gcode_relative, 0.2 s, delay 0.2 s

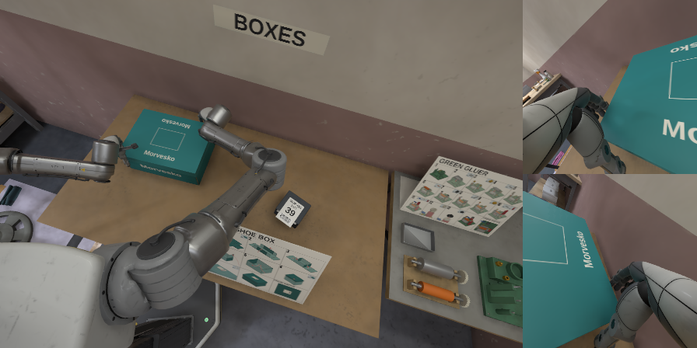R 744 -256 133, 6 0 -100, 87 49 6, 91, tips 10 -2 134, 24 104 135, 6 105 136, -11 105 132. L 613 100 125, 6 0 -100, -87 -49 -5, 92, tips 10 3 134, 25 -105 136, 7 -104 136, -11 -105 132. Base. Camera 29 -375 1062, 44 -11 -89, -7 -99 9

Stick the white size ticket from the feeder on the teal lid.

T1 G91 G1 X1.3 Y1.6 Z-1.2 A0.0 B0.0 C0.0 S91.2
T2 G91 G1 X1.3 Y0.7 Z-1.6 A0.0 B0.0 C0.0 S91.4
